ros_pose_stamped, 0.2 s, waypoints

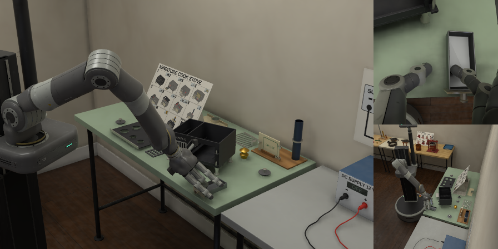R 530 409 26, 28 49 -83, 91 -41 7, 35, tips 0 -19 176, 30 121 160, 0 39 178, -30 122 160. Base. Camera 1370 -1131 1057, -46 79 -41, 87 50 0
pose: {position: {x: 0.5301, y: 0.4093, z: 0.0258}, orientation: {x: -0.797, y: -0.527, z: -0.265, w: 0.130}}
gripper: {position: 0.0349}
thumb: {thumb_x: 0.0000, thumb_y: -0.0189, thumb_z: 0.1764}
index: {index_x: 0.0303, index_y: 0.1209, index_z: 0.1604}
middle: {middle_x: 0.0000, middle_y: 0.0393, middle_z: 0.1781}
ring: {ring_x: -0.0303, ring_y: 0.1218, ring_z: 0.1596}
base: {forward: 0.0000, left: 0.0000, turn_left: 0.000}

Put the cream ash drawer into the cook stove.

pose: {position: {x: 0.5305, y: 0.4091, z: 0.0253}, orientation: {x: -0.797, y: -0.527, z: -0.265, w: 0.129}}
gripper: {position: 0.0296}
thumb: {thumb_x: 0.0000, thumb_y: -0.0129, thumb_z: 0.1764}
index: {index_x: 0.0303, index_y: 0.1244, index_z: 0.1571}
middle: {middle_x: 0.0000, middle_y: 0.0394, middle_z: 0.1780}
ring: {ring_x: -0.0303, ring_y: 0.1247, ring_z: 0.1567}
